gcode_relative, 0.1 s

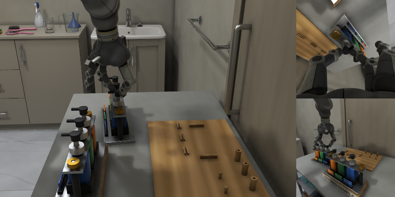R 461 295 166, 3 22 -97, -92 38 5, 18, tips 0 -20 175, 30 95 176, 0 20 178, -30 95 176. Camera 748 -539 537, -20 89 -42, 98 22 0

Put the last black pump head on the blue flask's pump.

G91 G1 X-0.4 Y-0.5 Z1.5 A0.0 B0.0 C0.0 S23.5
M100 (thumb) 0.0 -1.5 0.2
M100 (middle) 0.0 1.4 -0.1
